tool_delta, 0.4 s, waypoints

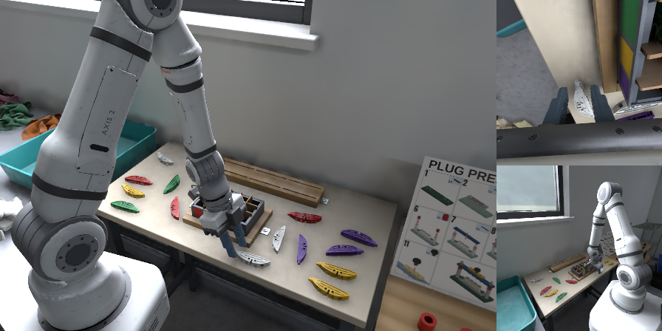R -30 659 607, 30 93 -20, 57 -1 82, 31. Base. Camera 688, 0 57 82, 100 0 0

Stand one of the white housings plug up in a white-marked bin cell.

R500500514500500500500 B500500500
